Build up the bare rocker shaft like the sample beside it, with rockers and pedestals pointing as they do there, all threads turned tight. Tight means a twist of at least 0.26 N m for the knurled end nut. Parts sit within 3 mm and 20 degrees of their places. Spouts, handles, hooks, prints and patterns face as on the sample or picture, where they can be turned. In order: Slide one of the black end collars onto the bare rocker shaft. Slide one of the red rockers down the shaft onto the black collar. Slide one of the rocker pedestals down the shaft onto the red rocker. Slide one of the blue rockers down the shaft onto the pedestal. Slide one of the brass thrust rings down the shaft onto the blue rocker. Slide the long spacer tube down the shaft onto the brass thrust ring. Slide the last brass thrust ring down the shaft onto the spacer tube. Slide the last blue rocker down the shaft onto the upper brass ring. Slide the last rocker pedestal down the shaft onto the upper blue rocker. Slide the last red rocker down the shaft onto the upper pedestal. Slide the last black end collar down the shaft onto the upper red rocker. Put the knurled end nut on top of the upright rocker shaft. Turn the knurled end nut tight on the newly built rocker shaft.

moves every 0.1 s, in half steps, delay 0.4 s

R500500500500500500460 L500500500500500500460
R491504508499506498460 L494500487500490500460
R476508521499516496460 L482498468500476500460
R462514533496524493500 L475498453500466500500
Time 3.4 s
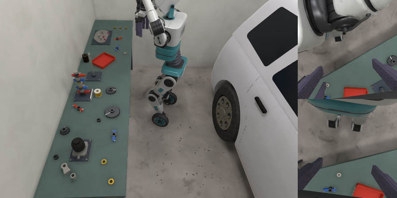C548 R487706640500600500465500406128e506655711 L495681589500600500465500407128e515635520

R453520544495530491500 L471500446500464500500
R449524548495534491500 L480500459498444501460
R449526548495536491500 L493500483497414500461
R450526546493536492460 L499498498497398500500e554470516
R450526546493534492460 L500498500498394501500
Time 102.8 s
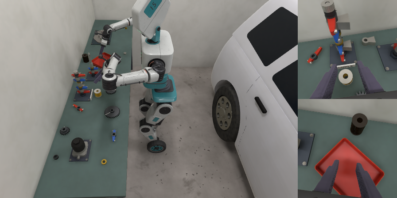C548 R392757623463593498496500600045e479692667 L404745510436577494490499600052e451681438

L526514387500464500500
L524514388499464498500
L526514390499464498500
L526514390497464500500
L528516390498466501500e559504458
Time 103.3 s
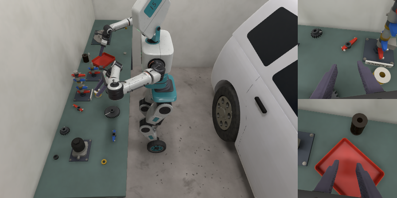C548 R392757623463593498496500600045e479691667 L411749479441576473458499591052e463683422

L528514390500466500500
L527512391500464500500
L527514391499464498500
L527514391499466498500
L527514391500466500500
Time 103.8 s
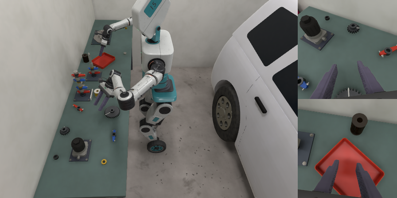C548 R392757623463593498496500600045e479691667 L418753448454576455430499571052e480686409

L530514391500464500500
L530514391498464501500
L528514393498466501500
L527516394500466500500
L528518396499466498500
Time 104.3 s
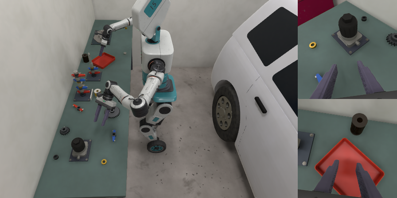C548 R392757623463593498496500600045e479691667 L426757417472577443410500544052e497689402

L528520396499468498500
L526524402498470501500
L521530421498476501500e502498499
L514530443500484500500e493498498
L505518472
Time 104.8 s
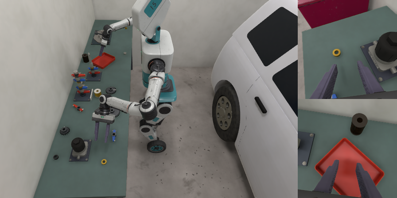C548 R392757623463593498496500600045e479691667 L434762387493577436401500512052e505690400

hold
L500500500
L500500500
L499504498
L499520493
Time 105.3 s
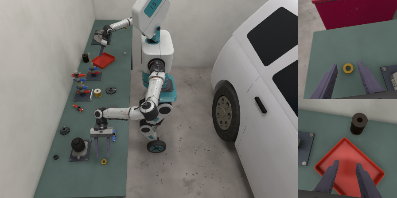C548 R392757623463593498496500600045e479691667 L438768371503577436400500496052e505690400

L501538486
L501546483
L501542483
L501530489
L500516494
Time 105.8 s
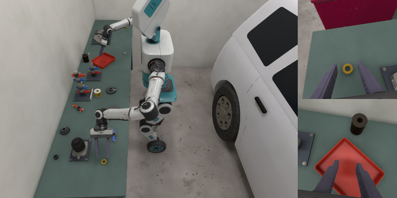C548 R392757623463593498496500600045e479691667 L438771370503577436400500496052e504691400

L500506497
L502502499
hold
L500500500500500500460
L500500500500500500460
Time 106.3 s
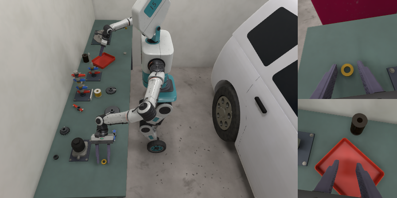C548 R392757623463593498496500600045e479691667 L438780367503577436400500496052e502692401

L500500500500500500460
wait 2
L500500500500500500460
L500500500500500500490
L500500500500500500490
L500500500500500500490
hold
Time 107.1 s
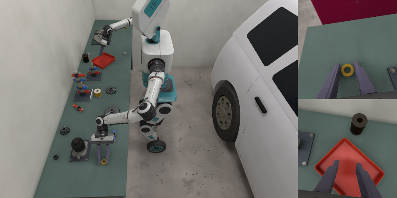C548 R392757623463593498496500600045e479691667 L438780367502577436400500496031e502692401

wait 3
L496478514500504500500
L491454532500508500500
L484446557500516500500
L479448579500522500500
L474452592500526500500
L473458596500528500500
L472462599502528499500e479490503
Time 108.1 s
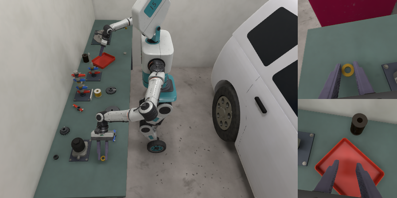C548 R392757623463593498496500600045e479691667 L436772374498577436400500503031e505691400

L472466602502528499500e469488504
L472468602502528499500e461490507
L472470602502528499500e460492512
L472468602500528500500e455486513
L473468603500528500500
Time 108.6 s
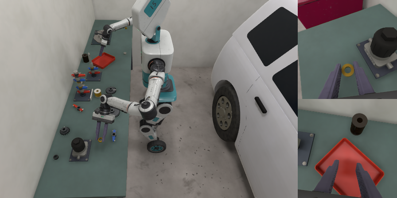C548 R392757623463593498496500600045e479691667 L429760401481577439404500529031e501689401

L472468602502528499500
L472470602502530499500
L471468603502530499500
L471468603500528500500e437478534
L472468604500528500500e438474538
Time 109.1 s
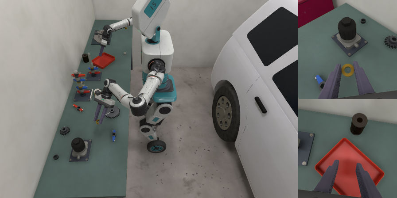C548 R392757623463593498496500600045e479692667 L421751429466577447416500554031e487686405

L472468604503530500500e443474545
L471468603503530500500
L471468603500528500500
L473468603500528500500
L472466604500530500500
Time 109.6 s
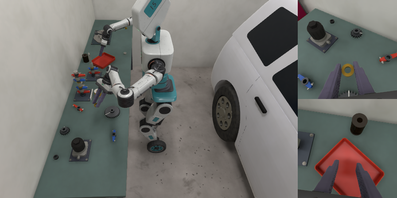C548 R392758623463593498496500600045e479692667 L414742458453578459435500576031e470680416

L471466603501532502500e462476554
L471468603503530500500e467476553
L472468604502530499500e468480555
L472468604500532500500e471482558
L471468603501532502500
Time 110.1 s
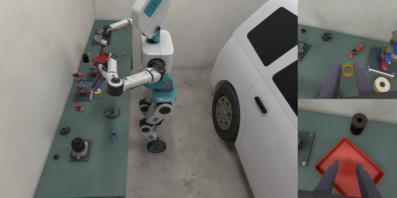C548 R392757623463593498496500600045e479692667 L406733487443578473458501591031e456674431

L469468604501532502500
L469468604501532502500
L470468606501534502500
L469468604500534503500
L469468604501534504500e488490553
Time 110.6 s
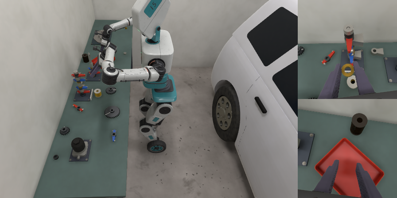C548 R392757623463593498496500600045e479692667 L398724516438578491486501599031e448669448

L469470604503534503500e491492553
L469470604501536502500
L469476604501536502500
L471484600503534503500
L476500582503528503500
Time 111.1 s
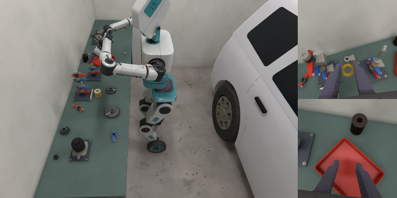C548 R392757623463593498496500600045e479692667 L390716546438577511518500598031e444667464

L482512558501520502500
L491512529501510502500
L497504508
hold
hold
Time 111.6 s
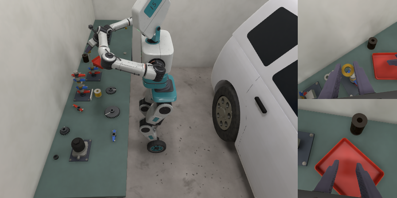C548 R392757623463593498496500600045e479692667 L383713570443577529545500589031e443670479

hold
hold
L497512500
L494524500
L496532501
L498534501
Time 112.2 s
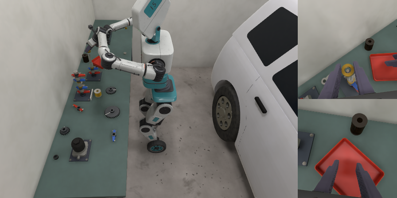C548 R392757623463593498496500600045e479692667 L382714571443576530546500589031e442671479

L500540500
L500550500
L500560500
L500568500
L500562500
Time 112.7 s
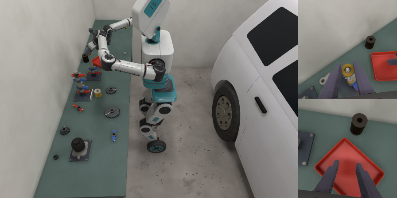C548 R392757623463593498496500600045e479692667 L382723571443577530546500589031e442675479

L500552500
L500534500
L500518500500500500515
hold
hold
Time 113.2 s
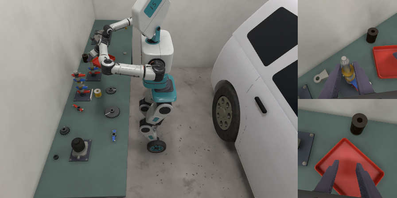C548 R392757623463593498496500600045e479692667 L382739571443576530546500589031e440684479

hold
hold
hold
hold
hold
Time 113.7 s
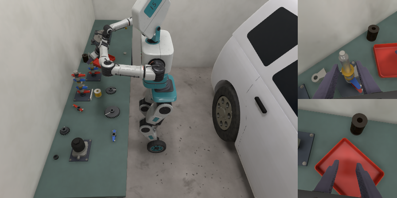C548 R392757623463593498496500600045e479692667 L382742571443576530546500589046e440685479

L516480491
L537462478500502500500e502468469
L555462460500504500500
L562476440500508500505
L553496421499518498500
L543516409499524498500
L535528403499528498500
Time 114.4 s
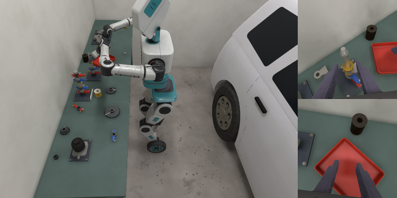C548 R392757623463593498496500600045e479692667 L389735566443576531547500588046e441680472

L529534403499528498500e550516379
L529536403500528497500
L529532403500528500500
L529532403500528500500
L529530403499526498500
